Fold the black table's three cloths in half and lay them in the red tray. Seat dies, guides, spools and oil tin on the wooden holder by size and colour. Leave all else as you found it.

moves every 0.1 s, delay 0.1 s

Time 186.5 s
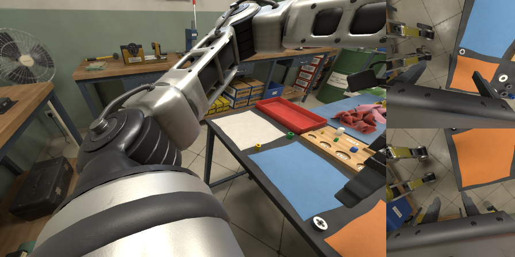C537 R586552237500600500593500536049e583492165 L568552283500600500593500537110e523507339 E569537

R500500498 L501500499
L501500499500501500500
R500500500
hold
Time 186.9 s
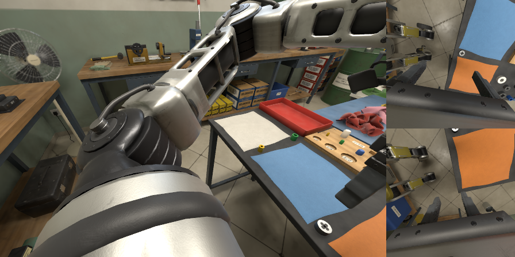C537 R586552236500600500593500536049e583492164 L568552283500600500593500536110e523507339 E569537

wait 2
E493500
E472501
E442502
E409502
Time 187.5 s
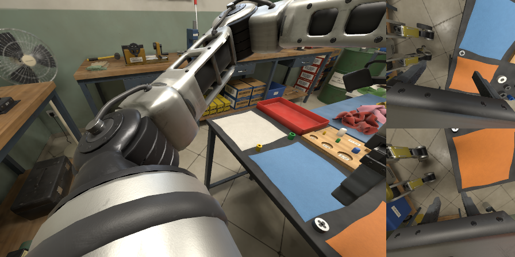C537 R586552239500600500592500539049e585492167 L566552285500600500592500539110e519507340 E567537

E380503
E361503
E352504
E356504
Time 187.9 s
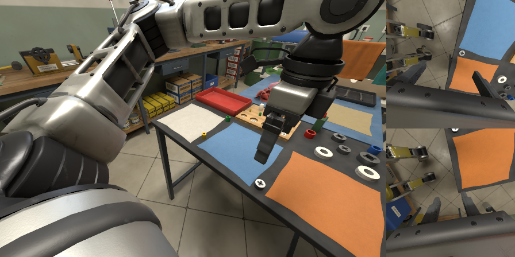C538 R573552276500600500565500576049e604492211 L535552309500600500565500576110e469506337 E541538

E371503
E396503
E430502
hold
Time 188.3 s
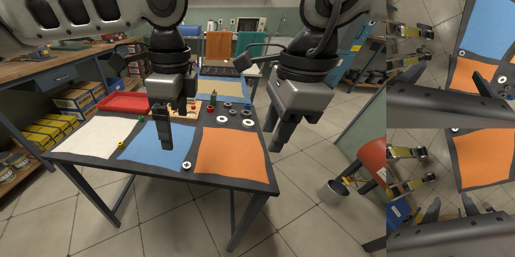C539 R535552309500600500513500599049e597492272 L486552315500600500513500599110e415506303 E507539

hold
hold
hold
hold
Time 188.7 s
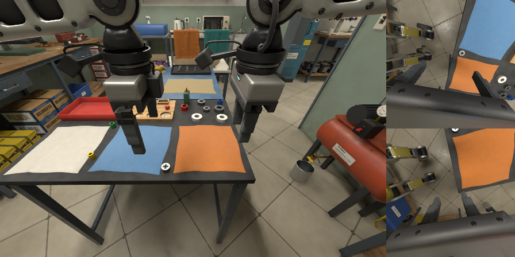C539 R525551313500600500500500600049e591491284 L475552313500600500500500600110e407506291 E500539

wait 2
R501504505 L502504505500500500497
R502509510 L504509510500500500489
R504515519 L506515518
R505520526 L508520525500499500490
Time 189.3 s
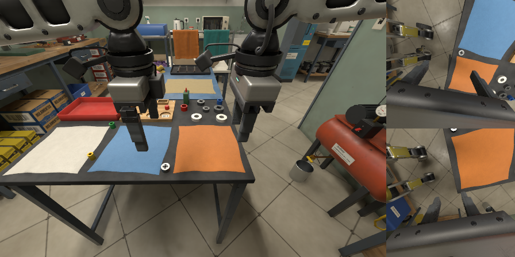C539 R525553315500600500500500600049e591493285 L476554315500600500500500600099e408507292 E500539

R506525530 L511525530
R506527533500499500500 L512527533500500500491
R506528534 L512527533
R506528533 L511528533501499500491e521512512
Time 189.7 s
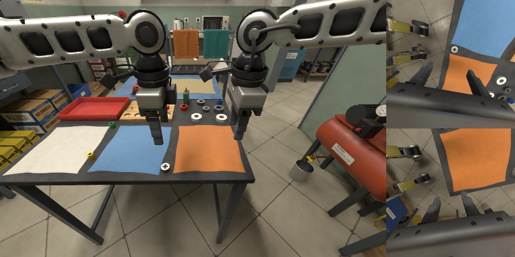C539 R528563327500600500499500600049e589499291 L480564327500600499500501600080e414513298 E500539

R506527533 L511528533e522512511
R506527534 L512527533501500500490e523513510
R507527534 L512527533
R506527533501499500500 L512526533500499500492
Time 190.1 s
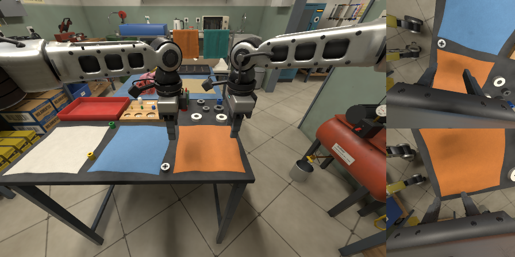C539 R530576342500600499499501600049e584507297 L485576341500600500499500600061e424518303 E500539

R506526531 L511525531
R506523528 L510523528501500499497
R504517521 L507517521
R502510513 L504511513501500500500
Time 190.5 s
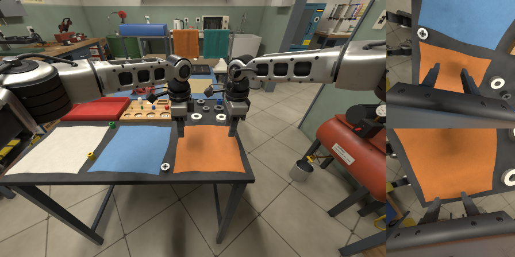C539 R533587356500600500498500600049e578516302 L490587355500600499498501600050e437526306 E500539

R501504506 L502505507
hold
hold
hold
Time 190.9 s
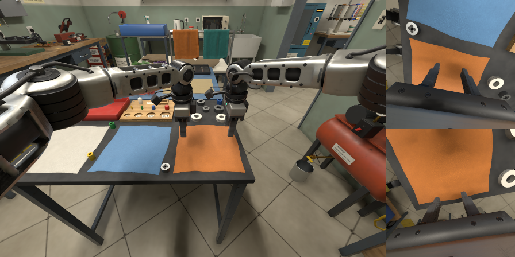C539 R534590359500600500498500600049e576519303 L491590358500600500498500600050e441529307 E500539

R500503500e498497500 L500503500
R500507500 L501507500
R501513500 L501513500
R502519500 L502518500
